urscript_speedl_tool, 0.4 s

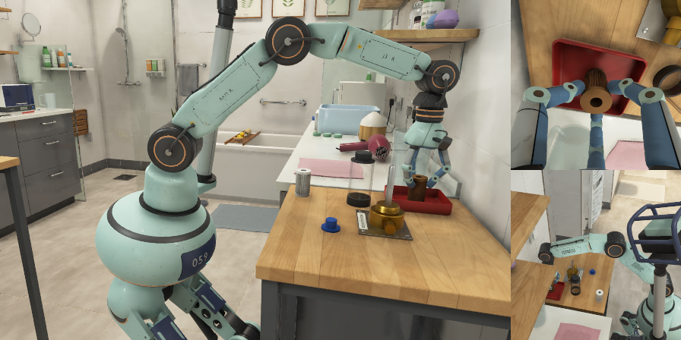R 412 252 805, 0 100 1, -86 -1 51, 35, tips 0 -25 146, 22 13 146, -22 14 146. Base. Camera 319, 0 28 96, 100 -2 0

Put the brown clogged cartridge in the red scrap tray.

speedl(in_tool([0.002, 0.006, -0.110, 0.00, 0.00, -0.02]), a=5)
rq_move(156)
set_thumb([0.000, -0.026, 0.001])
set_index([0.023, 0.015, 0.002])
set_middle([-0.022, 0.013, 0.001])
set_base([0.000, 0.000, 0.000])
